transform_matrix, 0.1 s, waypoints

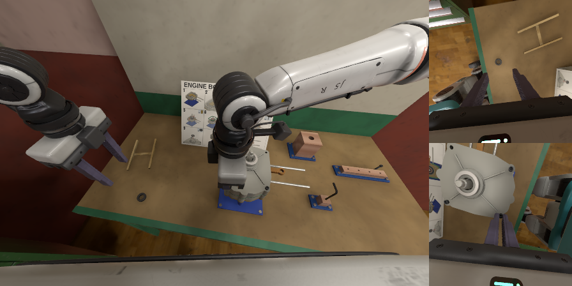R 309 -38 176, 0 0 -100, -100 7 0, 8. L 345 271 196, 0 0 -100, 98 -17 0, 62. Base. Camera 146 -2 549, 63 -1 -77, -2 -100 0
right matrix: -0.070 -0.998 -0.002 0.309 -0.998 0.070 -0.004 -0.038 0.004 0.001 -1.000 0.176; gripper: 0.008
left matrix: 0.174 0.985 -0.002 0.345 0.985 -0.174 -0.001 0.271 -0.001 -0.002 -1.000 0.196; gripper: 0.062
base: 0.000 0.000 0.000

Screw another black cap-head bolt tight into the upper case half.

right matrix: -0.072 -0.997 -0.001 0.310 -0.997 0.072 -0.005 -0.038 0.005 0.001 -1.000 0.176; gripper: 0.016
left matrix: 0.169 0.986 0.000 0.345 0.986 -0.169 -0.002 0.271 -0.002 0.001 -1.000 0.196
base: 0.000 0.000 0.001
